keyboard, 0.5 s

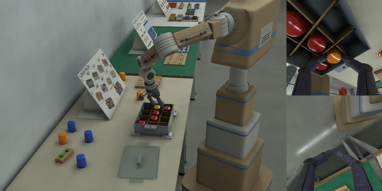R 508 837 2110, -1 100 -1, -75 -1 -66, 8, tips 0 -13 146, 0 12 146. L 42 873 1543, 20 95 23, -62 -5 78, 38, tips 0 27 145, 0 -27 146. Base. Camera 933, -2 46 89, 100 4 0

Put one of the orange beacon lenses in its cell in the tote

R> s1 L> a21 r32 w44 k2 q9 z7 thumb 0 2 1
